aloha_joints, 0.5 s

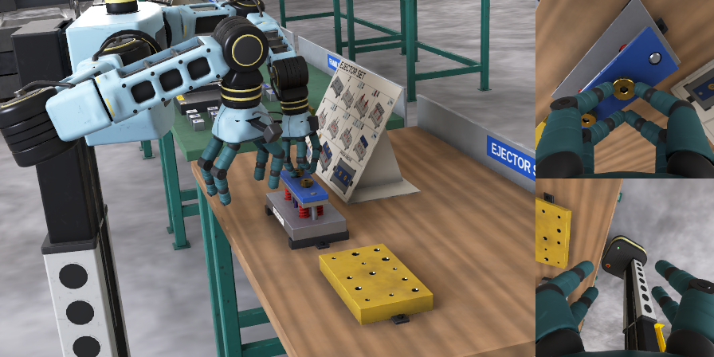R joints 99 118 -82 129 -75 108 -17, 245 -435 1117, -7 12 -99, -86 -51 0, 70, tips 19 -44 131, 19 43 131, -19 43 131, -19 -43 131. L joints 89 38 -108 117 -103 71 138, 394 93 946, 7 -4 -100, 56 83 0, 20, tips 19 17 130, 19 -19 131, -19 -5 126, -19 6 126. Torso joints 779. Base. Camera 227 -1545 1521, 5 94 -34, 99 -8 -8
[1.549, 0.670, -1.878, 2.048, -1.803, 1.243, 2.402, 0.18, 0.019, 0.017, 0.130, 0.019, -0.019, 0.131, -0.019, -0.005, 0.126, -0.019, 0.006, 0.126, 1.736, 2.066, -1.438, 2.254, -1.315, 1.877, -0.303, 0.63, 0.019, -0.044, 0.131, 0.019, 0.043, 0.131, -0.019, 0.043, 0.131, -0.019, -0.043, 0.131, 0.779, 0.000, 0.000, 0.000]

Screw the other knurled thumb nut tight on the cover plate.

[1.588, 0.666, -1.914, 2.054, -1.686, 1.195, 1.160, 0.05, 0.019, 0.006, 0.127, 0.019, -0.002, 0.124, -0.019, -0.003, 0.125, -0.019, 0.004, 0.125, 1.737, 2.067, -1.434, 2.255, -1.312, 1.880, -0.302, 0.63, 0.019, -0.044, 0.131, 0.019, 0.043, 0.131, -0.019, 0.043, 0.131, -0.019, -0.043, 0.131, 0.778, 0.000, 0.000, 0.000]
